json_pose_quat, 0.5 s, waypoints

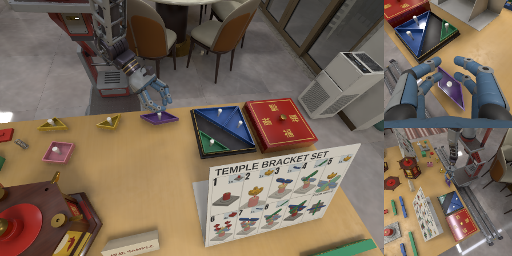R 524 316 110, 52 57 -64, 73 -68 -1, 23, tips 18 -20 146, 18 19 146, -18 20 146, -18 -20 146. Base. Camera 955 274 623, -51 21 -83, 21 97 11
{"arm": {"position": [0.524, 0.316, 0.110], "rotation": [0.173, -0.831, -0.361, -0.387], "gripper": 0.023, "thumb": [0.018, -0.020, 0.146], "index": [0.018, 0.019, 0.146], "middle": [-0.018, 0.020, 0.146], "ring": [-0.018, -0.020, 0.146]}, "base": [0.000, 0.000, 0.000]}

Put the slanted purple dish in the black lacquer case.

{"arm": {"position": [0.508, 0.297, 0.091], "rotation": [0.152, -0.847, -0.322, -0.395], "middle": [-0.018, 0.020, 0.147], "ring": [-0.018, -0.020, 0.147]}}
